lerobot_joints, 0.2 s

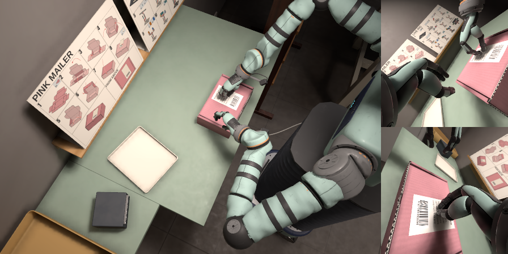R joints 105 27 -125 91 25 -7 94, 481 40 89, 3 6 -100, 46 89 7, 2, tips 12 32 104, 18 47 105, 4 47 105. L joints 35 67 -59 139 18 -77 98, 423 181 147, 44 -5 -90, -87 25 -43, 26, tips 12 -20 105, 18 -59 106, 4 -59 105. Torso joints 301. Base. Camera 248 636 1178, 23 -33 -92, -81 -59 1
{"right_j1.pos": 104.9, "right_j2.pos": 27.0, "right_j3.pos": -124.5, "right_j4.pos": 91.2, "right_j5.pos": 24.6, "right_j6.pos": -6.6, "right_j7.pos": 93.9, "right_grip.pos": 2, "right_thumb_x.pos": 12.5, "right_thumb_y.pos": 32.3, "right_thumb_z.pos": 104.4, "right_index_x.pos": 17.9, "right_index_y.pos": 46.7, "right_index_z.pos": 104.8, "right_middle_x.pos": 3.7, "right_middle_y.pos": 46.6, "right_middle_z.pos": 104.8, "left_j1.pos": 35.1, "left_j2.pos": 67.5, "left_j3.pos": -58.6, "left_j4.pos": 139.2, "left_j5.pos": 17.8, "left_j6.pos": -76.8, "left_j7.pos": 97.9, "left_grip.pos": 33, "left_thumb_x.pos": 12.2, "left_thumb_y.pos": -19.9, "left_thumb_z.pos": 104.7, "left_index_x.pos": 17.5, "left_index_y.pos": -58.5, "left_index_z.pos": 105.6, "left_middle_x.pos": 3.8, "left_middle_y.pos": -59.0, "left_middle_z.pos": 105.2, "t1.pos": 300.9, "forward.pos": 0.0, "left.pos": 0.0, "turn_left.pos": 0.0}

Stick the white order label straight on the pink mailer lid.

{"right_j1.pos": 104.1, "right_j2.pos": 30.0, "right_j3.pos": -122.3, "right_j4.pos": 98.4, "right_j5.pos": 24.9, "right_j6.pos": -13.2, "right_j7.pos": 94.6, "right_grip.pos": 2, "right_thumb_x.pos": 12.0, "right_thumb_y.pos": 32.0, "right_thumb_z.pos": 104.5, "right_index_x.pos": 17.8, "right_index_y.pos": 46.8, "right_index_z.pos": 104.8, "right_middle_x.pos": 3.7, "right_middle_y.pos": 47.4, "right_middle_z.pos": 104.7, "left_j1.pos": 39.8, "left_j2.pos": 81.4, "left_j3.pos": -57.4, "left_j4.pos": 139.7, "left_j5.pos": 30.8, "left_j6.pos": -60.5, "left_j7.pos": 89.8, "left_grip.pos": 35, "left_thumb_x.pos": 12.3, "left_thumb_y.pos": -18.6, "left_thumb_z.pos": 104.7, "left_index_x.pos": 17.5, "left_index_y.pos": -60.5, "left_index_z.pos": 105.6, "left_middle_x.pos": 3.8, "left_middle_y.pos": -59.7, "left_middle_z.pos": 105.2, "t1.pos": 300.9, "forward.pos": 0.1, "left.pos": 0.0, "turn_left.pos": 0.0}
